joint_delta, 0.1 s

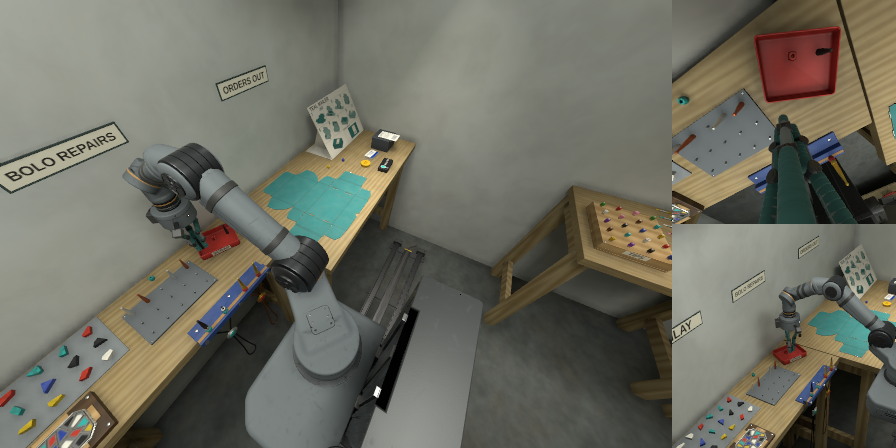R joints 36 -40 44 75 -20 72 -27, 626 -65 948, -1 0 -100, 18 -98 0, 11. Torso joints 767. Base. Camera -21 101 1598, 33 -57 -75, -86 -50 0

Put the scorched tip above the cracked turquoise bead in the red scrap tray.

R438608580347468581427489 B500500500
